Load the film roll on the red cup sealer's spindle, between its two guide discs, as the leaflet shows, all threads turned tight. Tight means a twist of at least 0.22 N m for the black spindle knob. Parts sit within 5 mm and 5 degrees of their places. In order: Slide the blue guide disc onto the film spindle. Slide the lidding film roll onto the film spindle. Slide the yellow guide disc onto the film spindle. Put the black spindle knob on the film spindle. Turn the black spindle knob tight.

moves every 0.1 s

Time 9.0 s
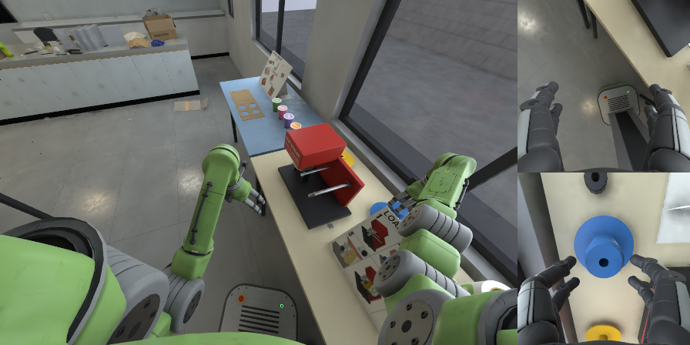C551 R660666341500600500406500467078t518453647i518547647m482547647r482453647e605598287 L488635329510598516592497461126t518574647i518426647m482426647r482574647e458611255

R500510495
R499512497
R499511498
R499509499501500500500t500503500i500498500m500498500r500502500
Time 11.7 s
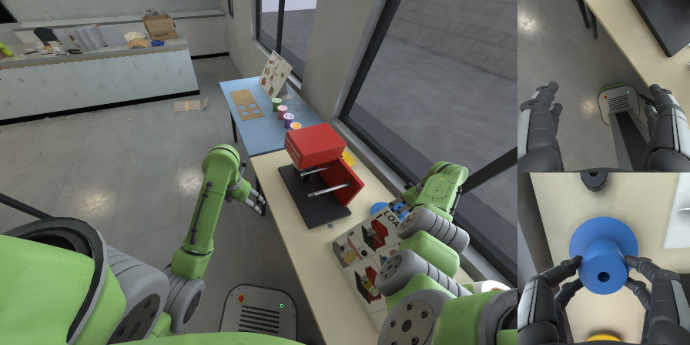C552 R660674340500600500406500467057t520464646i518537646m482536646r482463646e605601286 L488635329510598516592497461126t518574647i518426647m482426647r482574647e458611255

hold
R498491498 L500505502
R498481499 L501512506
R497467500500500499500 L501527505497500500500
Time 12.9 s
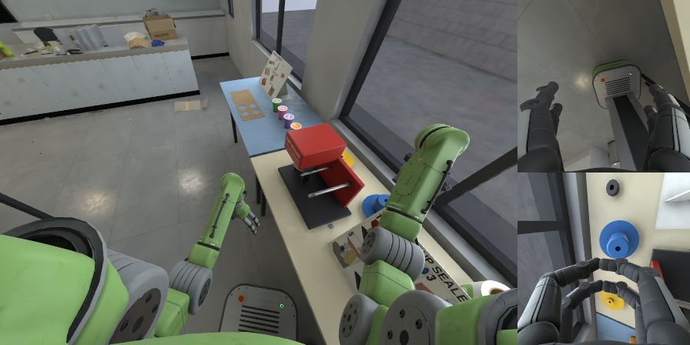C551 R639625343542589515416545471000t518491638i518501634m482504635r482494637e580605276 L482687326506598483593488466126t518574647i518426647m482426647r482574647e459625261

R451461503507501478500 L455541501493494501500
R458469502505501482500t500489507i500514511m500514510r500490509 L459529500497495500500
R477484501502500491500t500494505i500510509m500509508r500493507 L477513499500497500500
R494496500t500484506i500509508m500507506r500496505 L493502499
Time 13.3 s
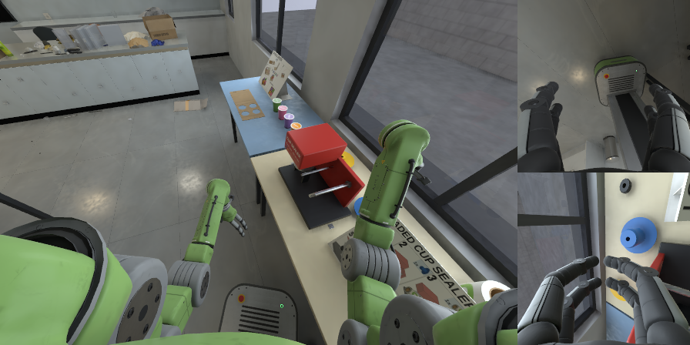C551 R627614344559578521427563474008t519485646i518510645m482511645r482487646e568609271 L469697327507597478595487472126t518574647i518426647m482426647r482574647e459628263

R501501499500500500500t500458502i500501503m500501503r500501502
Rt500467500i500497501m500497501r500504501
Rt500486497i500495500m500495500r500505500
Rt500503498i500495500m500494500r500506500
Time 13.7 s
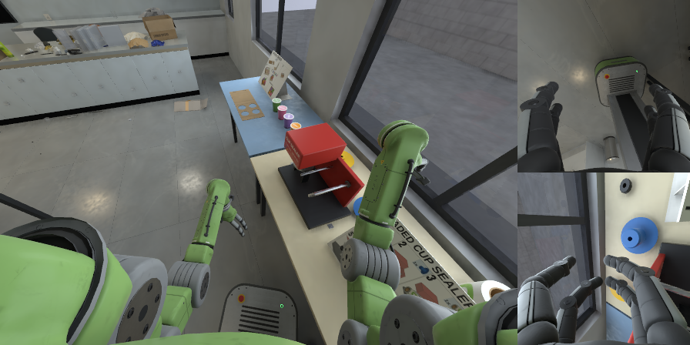C551 R626615344559578521426563474038t519453647i518507647m482508647r482491647e567609271 L469697326507598479595487472126t518574647i518426647m482426647r482574647e457628263

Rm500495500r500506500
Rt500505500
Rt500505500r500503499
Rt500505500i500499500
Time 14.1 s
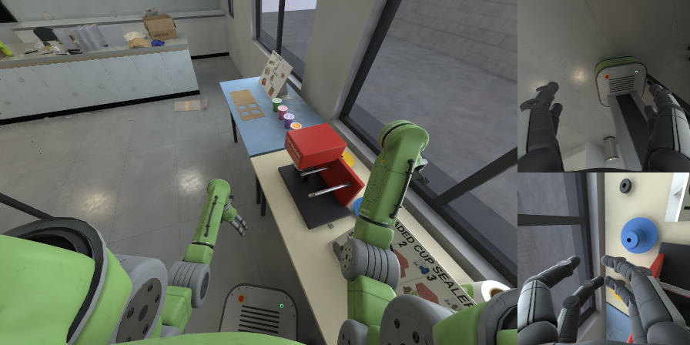C551 R626615344559578520426563474029t519460647i518505647m482507648r482493648e567609271 L469697327507598479595487472126t518574647i518426647m482426647r482574647e458628263

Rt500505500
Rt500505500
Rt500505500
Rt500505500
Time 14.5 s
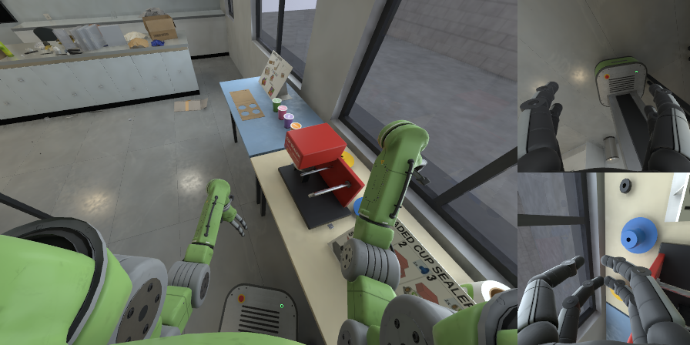C551 R626615344559578520426563474022t519466647i518504647m482507648r482493648e567609271 L469697327507598479595487472126t518574647i518426647m482426647r482574647e458628263

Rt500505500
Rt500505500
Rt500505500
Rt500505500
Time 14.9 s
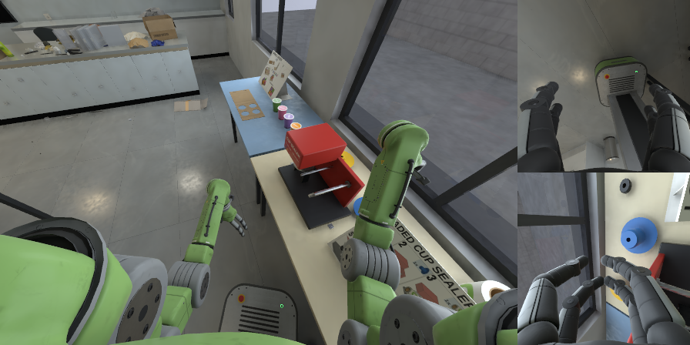C551 R626615344559578520426563474016t519472647i518504647m482507648r482493648e567609271 L469697327507598479595487472126t518574647i518426647m482426647r482574647e458628263

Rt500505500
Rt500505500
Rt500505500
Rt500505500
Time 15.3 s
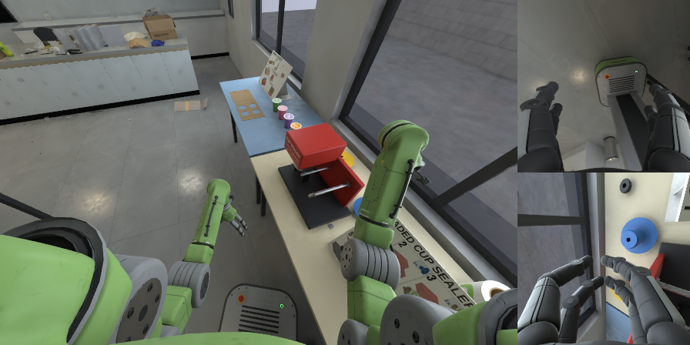C551 R626615344559578520426563474010t519478647i518504647m482507648r482493648e567609271 L469697327507598479595487472126t518574647i518426647m482426647r482574647e458628263

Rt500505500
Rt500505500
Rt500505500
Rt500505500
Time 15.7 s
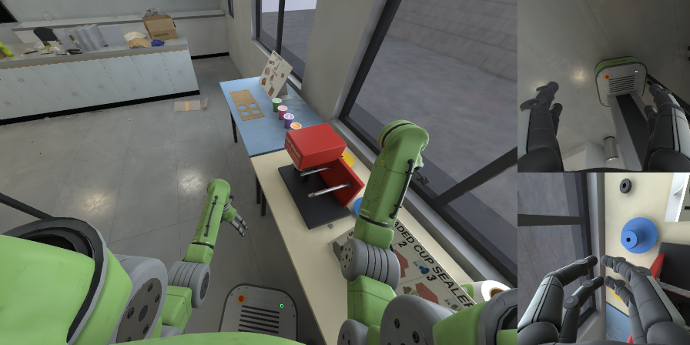C551 R626615344559578520426563474003t519485647i518504647m482507648r482493648e567609271 L469697327507598479595487472126t518574647i518426647m482426647r482574647e458628263

R501503499t500499500i500512500m500509499r500491499
R503510500500500501500t500493500i500518500m500515499r500485499
R508520501499500505500t500487500i500521500m500520499r500481499
R513531503496500511500t500484500i500520500m500520500r500480500
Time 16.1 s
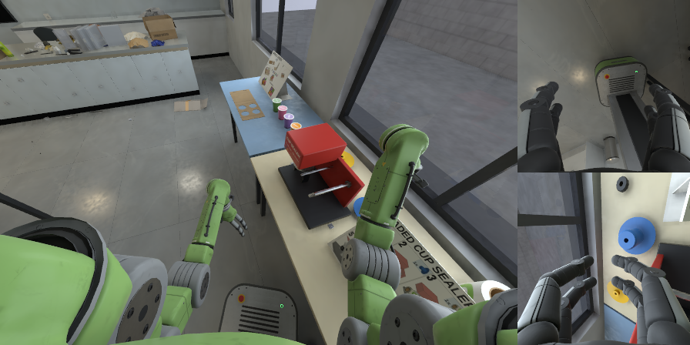C551 R629621345555581519423559474030t519476647i518522647m482523647r482478647e568610271 L469697327507598479595487472126t518574647i518426647m482426647r482574647e458628263

R517539503494500516500t500483500i500519500m500519500r500481500
R518542504494500519500t500483500i500519500m500519500r500481500
R519543503494500521500t500486500i500516500m500516500r500484500
R519543503493500522500t500491500
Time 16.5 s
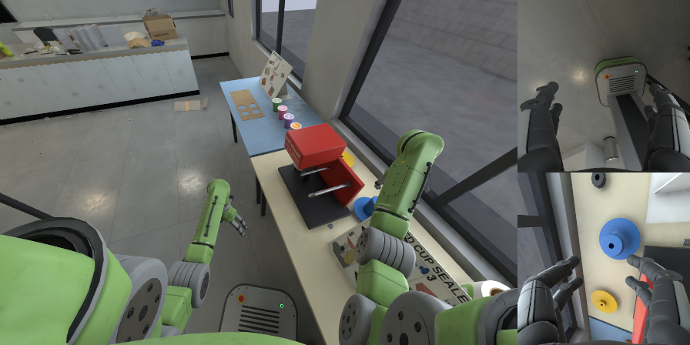C552 R636639346531595510410532469072t519456647i518544647m482544647r482456647e578608277 L469697326507598479595487472126t518574647i518426647m482426647r482574647e458628263

R518542502493500522500
R517542502494500521500
R514541501495500517500
R509539500497500511500
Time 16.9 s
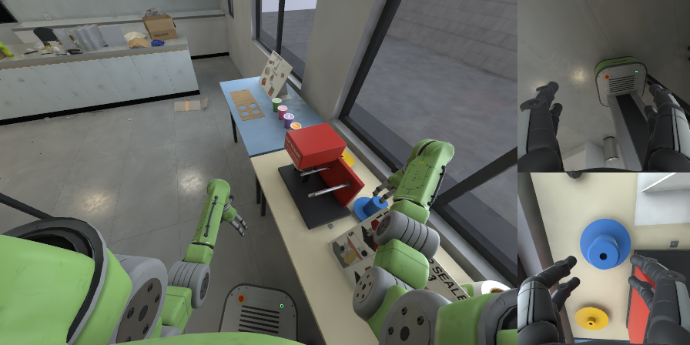C552 R641658347503600500405503468077t519453647i518547647m482547647r482453647e591603285 L469697326507598479595487472126t518574647i518426647m482426647r482574647e457628263

R504532499499500506500 L499500499
R500521499
R498511499
hold
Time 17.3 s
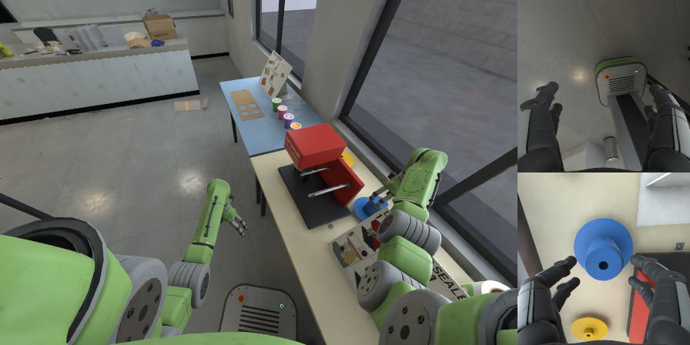C552 R642666347500600500405500468077t519453647i518547647m482547647r482453647e594604286 L469697326507598479595487472126t518574647i518426647m482426647r482574647e457628263

hold
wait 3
R499499499
R500500499
hold
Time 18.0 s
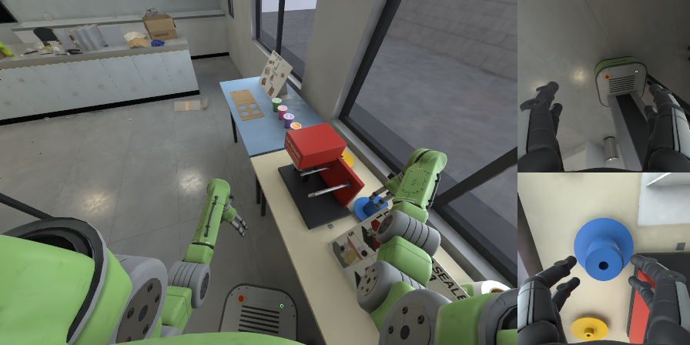C552 R642666347500600500405500468077t519453647i518547647m482547647r482453647e594605286 L469697326507598479595487472126t518574647i518426647m482426647r482574647e457628263

hold
hold
R499503499
R499507499
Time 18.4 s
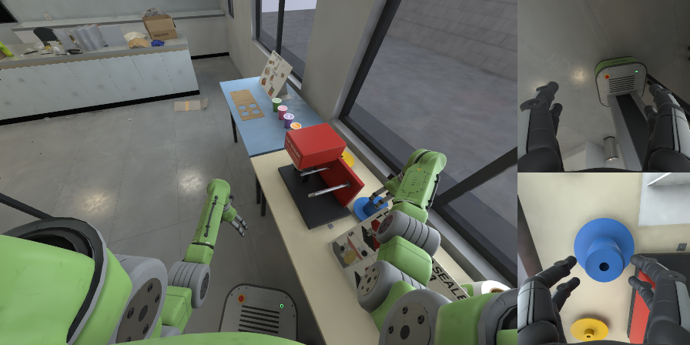C552 R642668347500600500405500468077t519453647i518547647m482547647r482453647e594605286 L469697326507598479595487472126t518574647i518426647m482426647r482574647e457628263

R499510499
R499510499
R499510499
R499508499500500500500t500503500i500498500m500498500r500502500
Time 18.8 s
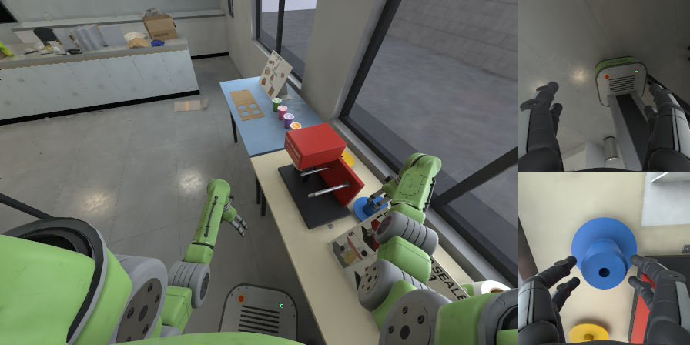C552 R642672347500600500405500468077t519453647i518547647m482547647r482453647e594606286 L469697326507598479595487472126t518574647i518426647m482426647r482574647e457628263

R499507499t500504500i500495500m500495500r500505500
R499505499t500515499i500479498m500478498r500522498
R499502499t500502500i500498500m500497500r500502500
R499500499i500503500m500503500r500497500
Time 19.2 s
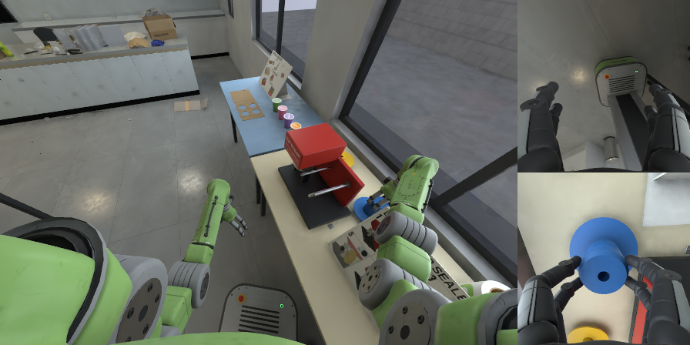C552 R642674347500600500405500468064t519460647i518540647m482540647r482460647e594607287 L469697326507598479595487472126t518574647i518426647m482426647r482574647e458628263

Rt500506499i500491499m500491499r500509499
Rt500524495i500467492m500467492r500533492
Rt500536489i500450481m500450481r500550481
Rt500539485i500447475m500447475r500554475
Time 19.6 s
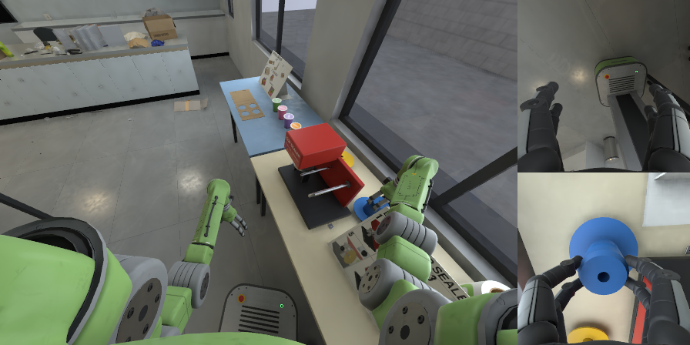C552 R642675347500600500405500468057t519464646i518537646m482536646r482463646e594607287 L469697326507598479595487472126t518574647i518426647m482426647r482574647e457628263

hold
Rt499537486
Rr500552476
Ri500447475
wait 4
R498497499
hold
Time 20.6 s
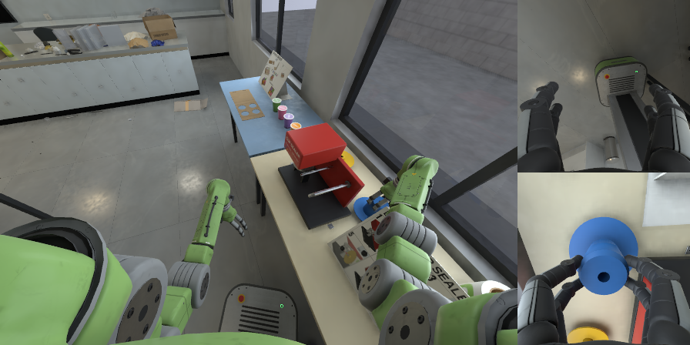C552 R642674347500600500405500468056t520464646i518537646m482536646r482463646e594607286 L469697326507598479595487472126t518574647i518426647m482426647r482574647e457628263

hold
R499498499
hold
R499494499 L496501498
R499487499 L490504495500499500500
R498476499500500499500 L478511491497497500500
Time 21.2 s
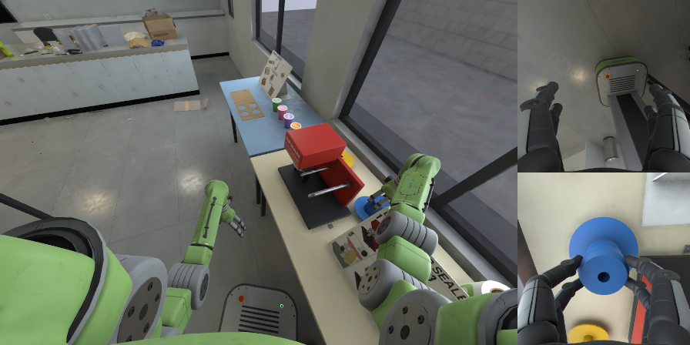C552 R642671347500600500405500468056t520464646i518537646m482536646r482463646e594607286 L466698325507597479595487473126t518574647i518426647m482426647r482574647e457629262

R497465499501500497500 L464519487493496501500
R493454500502500492500 L454527484489494501500
R488446501504500486500 L449532480485493501500
R485447501506500482500 L447534477483492501500
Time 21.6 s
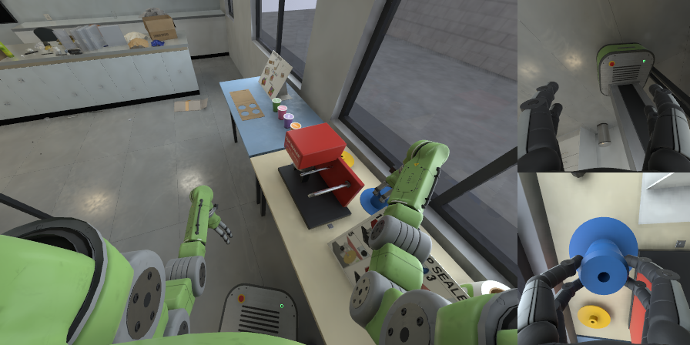C552 R640652348514599505406515468056t520464646i518537646m482536646r482463646e588606284 L447709318509592462598484485126t518574647i518426647m482426647r482574647e454630267

R483452501507500479500 L448535474482492501500
R482458500506500479500t498536487i501447475m501448475r501552476 L451536471484492501500
R480460501506500479500i501447475m501448475r501552476 L453536469489492501500
R478462501507500479500i501447475m501447475r501552476 L456536466494492501500
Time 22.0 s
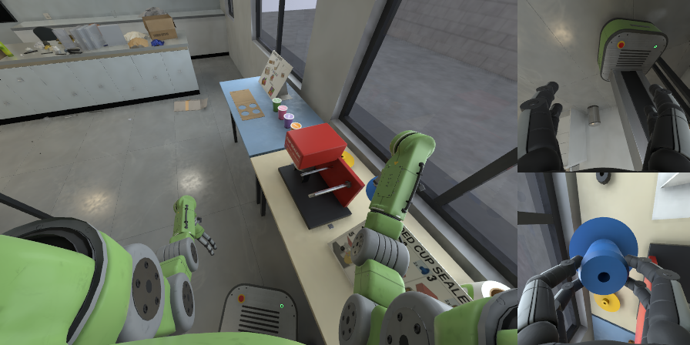C552 R633635348543589515416545471057t519464646i518537646m482537646r482463646e576611277 L428724305516582445598482501126t518574647i518426647m482426647r482574647e446632278

R477463501507500478500i501447476m501448476r501552476 L459536464498492501500
R475465500507500478500i501447476m501448476r501552476e472508486 L465534465500493501500e488504499
R472466500507500479500i501447475m501448475r501552476 L471529470501494501500
R470469500507500479500i501447475m501448475r501552476 L478521479501496501500
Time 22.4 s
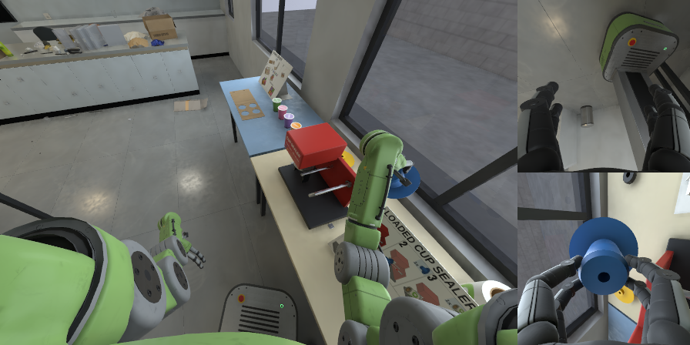C551 R623620349568570523434572478057t519464646i518537646m482537646r482463646e565614271 L415737292522581446598481511126t518574647i518426647m482426647r482574647e436634279

R469471501507500479500i501447475m501448475r502552476 L484513489501497501500
R468474500507500479500i502447475m502448475r502552476 L491507495
R467476500507500478500i502447475m502448475r502552476
R465480499507501478500i502447475m502448475r502552476
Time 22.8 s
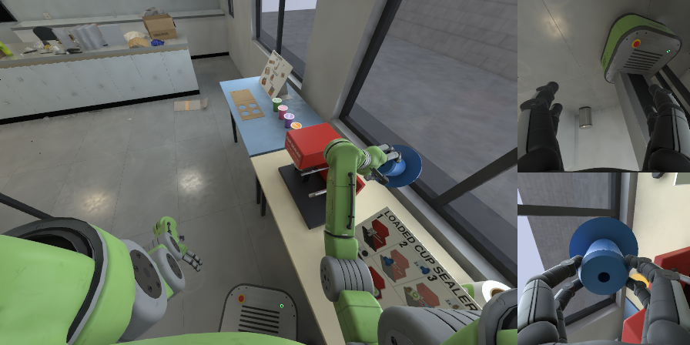C552 R610608350586542529460591486057t519464646i518537646m482537646r482463646e556619265 L411740290522582447597482513126t518574647i518426647m482426647r482574647e431633281

R464482498507501479500i502447475m502448475r502552476
R460485498507500479500i502447475m502448475r502552476
R456488498507500479500i502447475m502448475r502552476
R450492497506500481500i502447475m502448475r502552476
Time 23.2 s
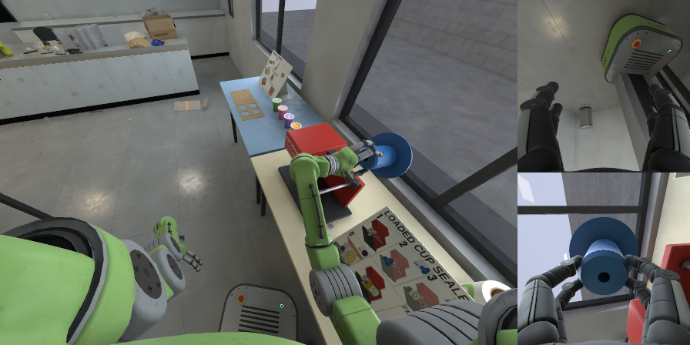C551 R595602350594516532485599495057t519464646i518537646m482537646r482463646e550623261 L411740290522582447598482513126t518574647i518426647m482426647r482574647e432633281

R444496495505500485500i502447475m502448475r502552476
R439502494503500491500i502447475m502448475r502552476
R439509493501500496500i502447476m502448476r502552476
R440517491i502448476m502448476r502552476
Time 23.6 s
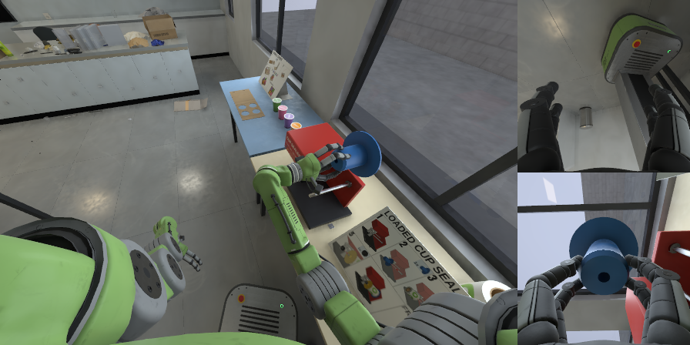C552 R566603347594500533500600500057t519464646i518537646m482537646r482463646e543625261 L411740290522582447598482513126t518574647i518426647m482426647r482574647e432633281

R443523490i502448476m502448476r502552476
R446530490i502447475m502448475r502552476
R450536489i502447475m502448475r502552476
R453541488i502448476m502448476r502552476
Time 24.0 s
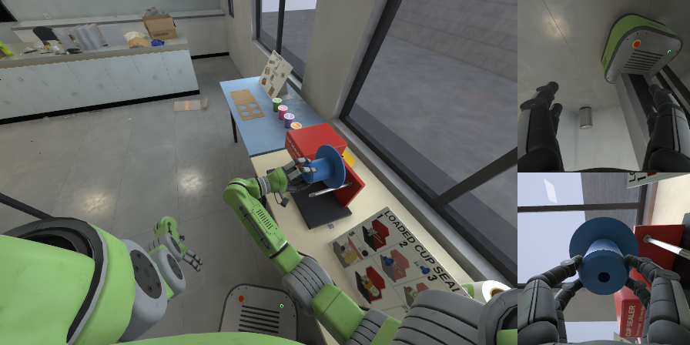C552 R544616343594499533501600500057t519464646i518537646m482537646r482463646e535624262 L412740290522582447598482513126t518574647i518426647m482426647r482574647e432633281

R457545488i502448476m502448476r502552476
R465544490i502447475m502448475r502552476
R477537492i502447475m502448475r502552476
R486528493i502448476m502448476r502552476
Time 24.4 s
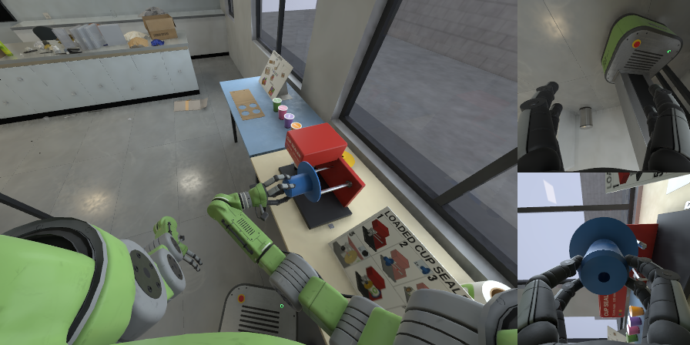C552 R530632339595499533501600500057t519464646i518537646m482537646r482464646e527624265 L412740290522582447598482513126t518574647i518426647m482426647r482574647e432633281

R491520495i502448476m502448476r502552476e490492505
R493515496i502447475m502448475r502552476e489481507 Le500500501
R493514497i502447475m502448475r502552476e485469510
R491526494i502447475m502448475r502552476e481472513 Le501502500
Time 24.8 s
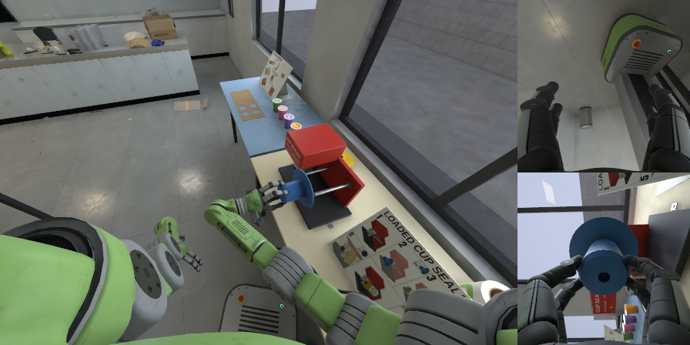C551 R526641338595500532500600500057t519464646i518537646m482537646r482463646e522619267 L412741290522582447598482513126t518574647i518426647m482426647r482574647e432634282

R489542491i502448476m502448476r502552476e477489514
R497546493i502448476m502448476r502552476 Le502503498
R510534498i502447475m502448475r502552476
R516519501i502447475m502448475r502552476
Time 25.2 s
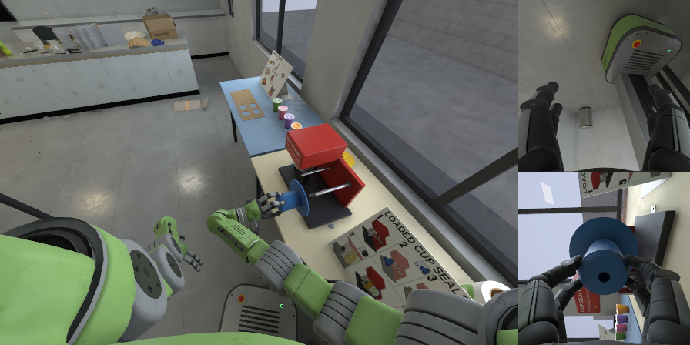C552 R527657336595500532500600500057t519464646i518537646m482537646r482464646e517618271 L412741290522582447598482513126t518574647i518426647m482426647r482574647e433634281

R516508502i502447475m502448475r502552476
R510500501i502448476m502448476r502552476
Ri502448476m502448476r502552476
Ri502447475m502448475r502552476
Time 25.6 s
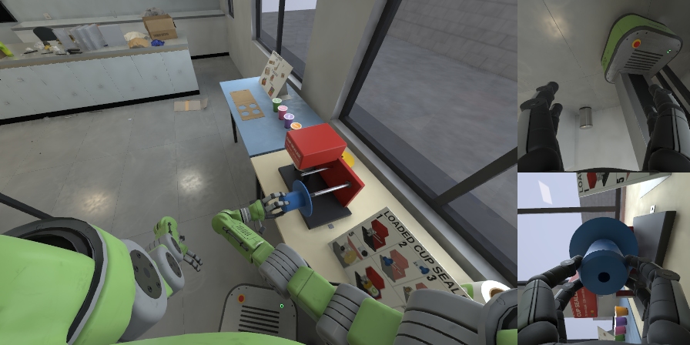C551 R530658337595501532500600500057t519464646i518537646m482537646r482464646e520621270 L412741290522582447598482513126t518574647i518426647m482426647r482574647e432634281

R500499499i502447475m502448475r503552476
Ri503447475m503448475r503552476
Ri503448475m503448475r503552476
R502499499i503448475m503448475r503552476
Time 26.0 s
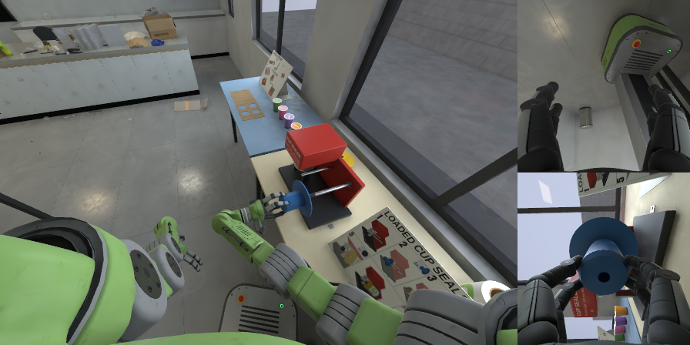C552 R530658337595500532500600500057t519464646i518537646m482537646r482464646e520621270 L412741290522582447598482513126t518574647i518426647m482426647r482574647e432634281

R504500499i503447475m503448475r503552476 L502498499
Ri503448476m503448475r503552476 L502498499
Ri503448476m503448475r503552476
Ri503448476m503448475r503552476
Ri503448476m503448475r503552476
Ri503447475m503448475r503552476
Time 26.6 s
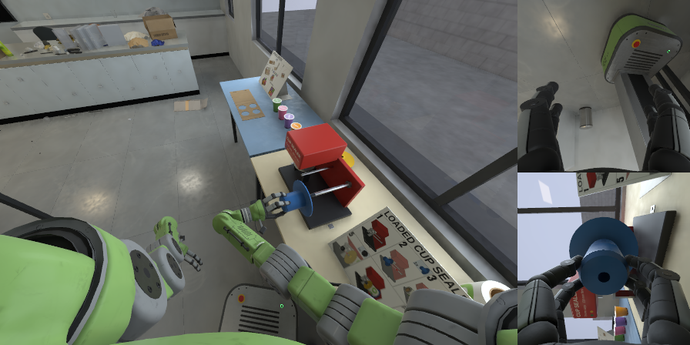C552 R530658337595500532500600500057t519464646i518537646m482537646r482464646e520621270 L412740290522582447598482513126t518574647i518426647m482426647r482574647e433634280

R505498499501500499500i503447475m503448475r503552476
R509497500i503448476m503448475r503552476
R511498501i503448476m503448475r503552476
R511498501i503448476m503448475r503552476
